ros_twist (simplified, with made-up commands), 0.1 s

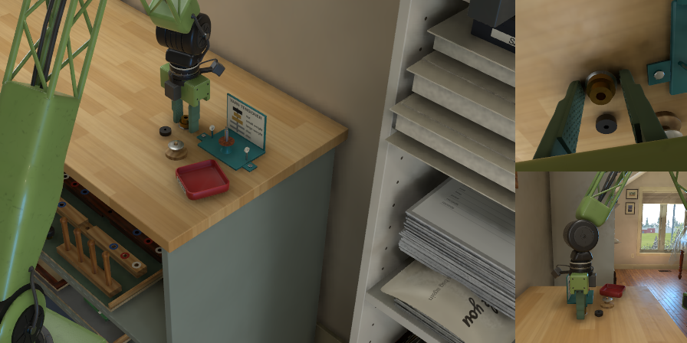R 716 73 1, 0 0 -100, -23 -97 0, 41. Camera -538 -833 1130, 67 39 -63, 52 -86 3

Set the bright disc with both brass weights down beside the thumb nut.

twist: {linear: {x: 0.000, y: 0.001, z: 0.044}, angular: {x: 0.00, y: 0.00, z: 0.00}}
gripper: {position: 0.048}
